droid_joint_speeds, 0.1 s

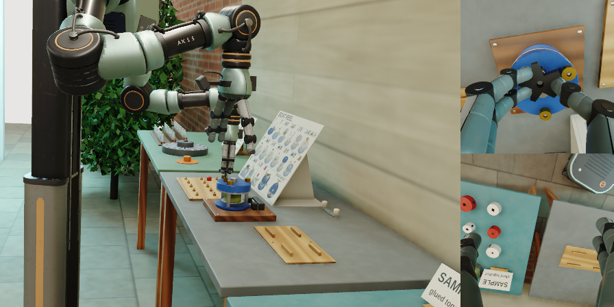R joints 0 54 125 59 -108 -91, 383 -370 349, 3 0 -100, -50 87 -1, 126, tips 0 -75 146, 12 74 147, -12 74 147. L joints -10 14 110 14 -101 -80, 356 291 155, -3 -1 -100, -9 100 -1, 20, tips 0 24 146, 12 -13 148, -12 -13 147. Torso joints 930. Base. Camera 407 -1477 519, -2 98 -18, 100 4 7

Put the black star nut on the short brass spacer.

[0.00, 0.00, 0.00, 0.00, 0.00, 0.00, 0.00, 0.000, 0.000, 0.000, 0.000, 0.000, 0.000, 0.000, 0.000, 0.000, -0.01, -0.05, -0.17, -0.05, 0.18, -0.06, 0.96, 0.000, 0.000, 0.000, 0.000, 0.000, 0.000, 0.000, 0.000, 0.000, 0.000, 0.000, 0.000, 0.00]
